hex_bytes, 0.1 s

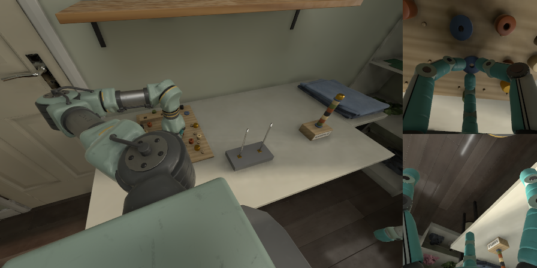R 409 324 50, 0 100 0, -38 0 92, 142, tips 0 -82 147, 71 41 147, -71 41 147. L -112 509 448, 0 100 -1, 56 0 83, 18, tips 0 18 145, 14 -7 145, -15 -8 145. Base. Head 67 46. Camera 551, 0 72 70, 100 0 0

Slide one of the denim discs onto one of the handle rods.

80080080080080080000080080080080080080080080080073B868748800800800FA98007F28037F280E7F780E80D7F7800800800800800
